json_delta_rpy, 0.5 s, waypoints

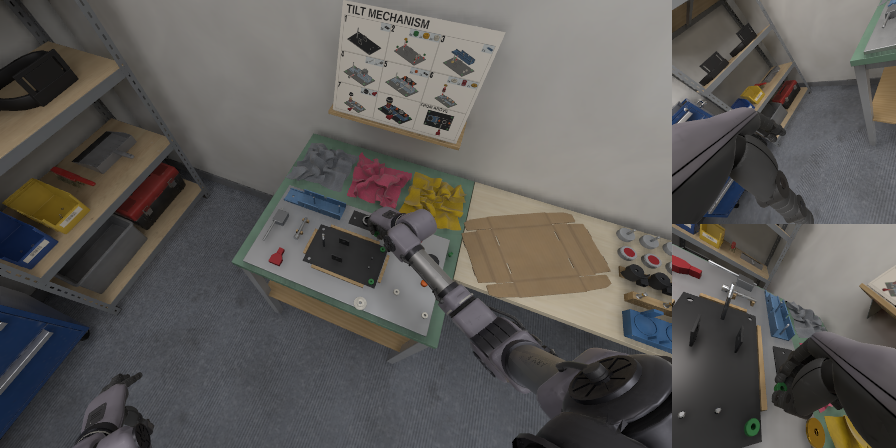R 499 -407 829, 3 0 -100, 100 0 3, 9, tips 15 35 124, 21 59 125, 5 59 125, -12 42 57, -28 39 52. L 456 339 889, 0 0 -100, -100 0 0, 96, tips 15 12 123, 26 -105 124, 5 -106 125, -16 -106 122, -40 -102 103. Base. Head -36 60. Camera 214 -39 1668, 41 -29 -87, -58 -81 0

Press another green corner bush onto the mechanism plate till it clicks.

{"right": {"position": {"x": 93.9, "y": 84.8, "z": -15.1}, "rotation": {"roll": 0.0, "pitch": 1.6, "yaw": 0.0}, "grip": 0.00, "thumb": {"thumb_x": 1.4, "thumb_y": 12.9, "thumb_z": -4.1}, "index": {"index_x": -0.9, "index_y": -7.1, "index_z": -2.5}, "middle": {"middle_x": 0.0, "middle_y": -6.6, "middle_z": -2.8}, "ring": {"ring_x": 0.1, "ring_y": 0.5, "ring_z": -0.5}, "little": {"little_x": 0.1, "little_y": 0.5, "little_z": -0.5}}, "left": {"position": {"x": 0.2, "y": -0.1, "z": 0.0}, "rotation": {"roll": -0.1, "pitch": 0.0, "yaw": 0.0}}, "head": {"pan": 0.1, "tilt": 0.0}}
